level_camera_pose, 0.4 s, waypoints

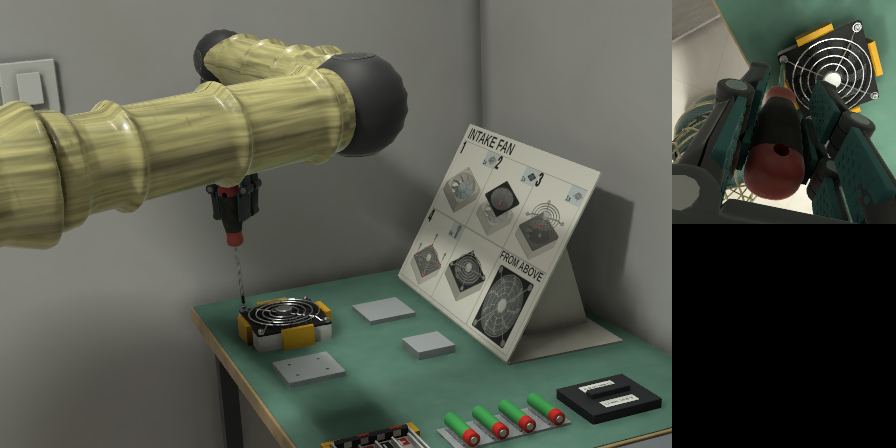R -183 427 1589, 0 100 0, 93 0 -36, 31. Base. Camera 631, -2 28 96, 100 6 0
R454607647500600500593500464031 B500500500

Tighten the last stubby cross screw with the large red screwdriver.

R454608647500600500590500457000
